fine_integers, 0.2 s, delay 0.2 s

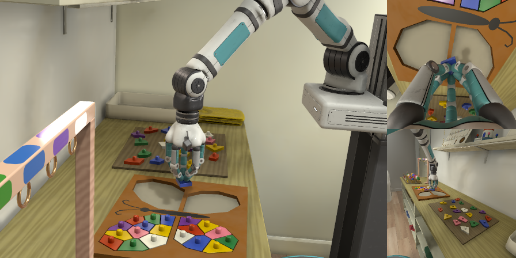R 547 371 843, 0 -1 -100, 66 -75 1, 8, tips 0 -13 146, 11 -4 147, 6 9 146, -7 9 147, -12 -4 146. Base. Camera 493 1521 1313, 3 -96 -28, -100 -5 7
54723,37142,84332,29304,11045,-82,778,0,-1329,14617,1126,-380,14666,647,879,14631,-692,913,14654,-1232,-399,14643,0,0,0

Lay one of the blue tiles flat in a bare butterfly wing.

55988,40852,83872,30755,6297,-80,0,0,-165,13944,-703,189,13433,-353,-521,13539,335,-663,13455,601,181,13413,-5,-9,0
